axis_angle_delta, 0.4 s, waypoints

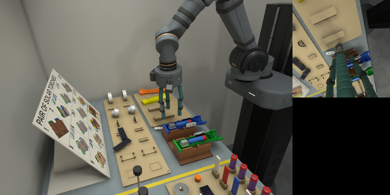R 482 14 881, -6 -3 -100, -94 -34 7, 62. Base. Camera 768 640 1324, -25 -84 -48, -95 31 -6

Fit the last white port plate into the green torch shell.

position: 2.6 0.8 1.4; rotation: -0.02 -0.08 -1.00 30.2; gripper: 6.2
